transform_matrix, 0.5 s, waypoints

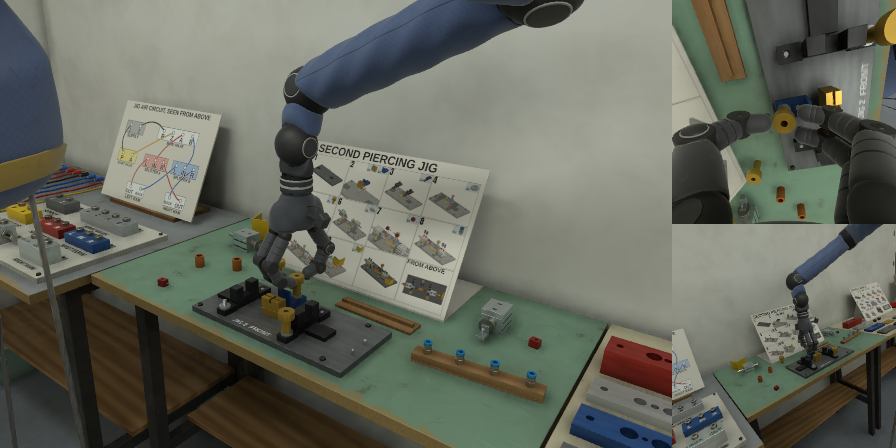R 595 -279 57, 0 -1 -100, -82 57 0, 28, tips 0 -26 158, 15 25 160, -15 24 160. Base. Camera -317 -604 521, 91 25 -34, 27 -96 2
matrix: -0.574 -0.819 -0.005 0.595 -0.819 0.574 -0.005 -0.279 0.007 0.001 -1.000 0.057; gripper: 0.028; thumb: 0.000 -0.026 0.158; index: 0.015 0.025 0.160; middle: -0.015 0.024 0.160
base: 0.000 0.000 0.000

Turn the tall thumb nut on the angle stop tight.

matrix: 0.285 -0.959 -0.002 0.596 -0.959 -0.285 -0.006 -0.277 0.005 0.003 -1.000 0.057; gripper: 0.029
